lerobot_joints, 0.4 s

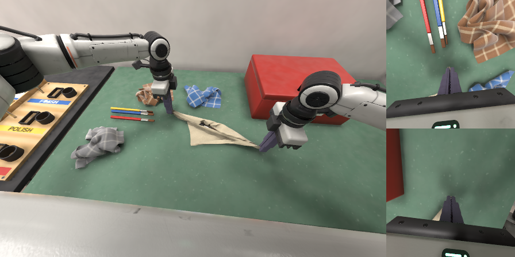R joints 74 55 -80 118 80 -90 -27, 396 -224 827, 1 2 -100, -100 2 -1, 2. L joints 93 27 -102 77 96 -80 -42, 540 151 833, -1 -1 -100, 100 -2 -1, 2. Torso joints 308. Base. Head 6 54. Camera 142 7 1267, 58 6 -81, 10 -99 0
{"right_j1.pos": 73.9, "right_j2.pos": 55.2, "right_j3.pos": -80.1, "right_j4.pos": 118.3, "right_j5.pos": 80.3, "right_j6.pos": -90.3, "right_j7.pos": -26.8, "right_grip.pos": 2, "left_j1.pos": 92.8, "left_j2.pos": 27.0, "left_j3.pos": -102.2, "left_j4.pos": 77.2, "left_j5.pos": 95.6, "left_j6.pos": -79.9, "left_j7.pos": -41.5, "left_grip.pos": 2, "t1.pos": 308.1, "forward.pos": 0.0, "left.pos": 0.0, "turn_left.pos": 0.0, "pan.pos": 5.8, "tilt.pos": 54.4}

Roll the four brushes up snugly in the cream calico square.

{"right_j1.pos": 76.5, "right_j2.pos": 54.6, "right_j3.pos": -78.5, "right_j4.pos": 118.5, "right_j5.pos": 83.2, "right_j6.pos": -94.1, "right_j7.pos": -26.2, "right_grip.pos": 0, "left_j1.pos": 94.8, "left_j2.pos": 27.2, "left_j3.pos": -101.1, "left_j4.pos": 78.1, "left_j5.pos": 96.3, "left_j6.pos": -82.5, "left_j7.pos": -40.7, "left_grip.pos": 0, "t1.pos": 308.1, "forward.pos": 0.0, "left.pos": -0.1, "turn_left.pos": 0.0, "pan.pos": 5.8, "tilt.pos": 54.4}
